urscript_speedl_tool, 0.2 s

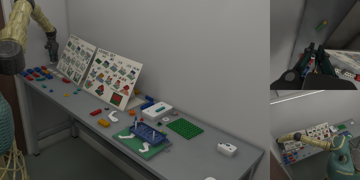R -638 714 2039, 1 100 1, 78 0 -63, 14. Base. Camera 781, 1 43 90, 100 -3 0

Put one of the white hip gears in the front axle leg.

speedl(in_tool([-0.138, 0.167, -0.069, -0.01, 0.00, 0.17]), a=5)
rq_move(237)
set_base([0.000, 0.000, 0.00])
